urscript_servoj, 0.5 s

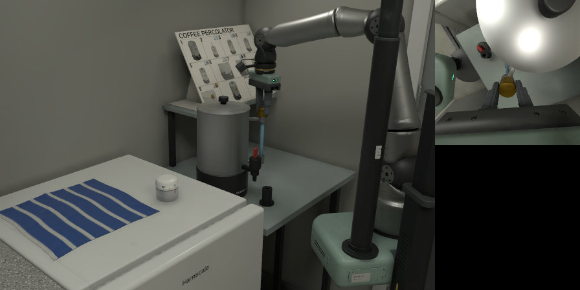R joints -16 12 28 95 -6 74 113, 405 294 285, 0 0 -100, 93 37 0, 31. Torso joints 395. Base. Camera -1017 660 686, 93 -14 -34, -15 -99 1
servoj([-0.2719, 0.2179, 0.4825, 1.6536, -0.1074, 1.2941, 1.9678])
rq_move(183)
set_torso([0.395])
set_base([0.000, 0.000, 0.0000])

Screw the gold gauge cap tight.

servoj([-0.3865, 0.2073, 0.3472, 1.6564, -0.0771, 1.2912, 2.9432])
rq_move(255)
set_base([0.000, 0.000, 0.0002])
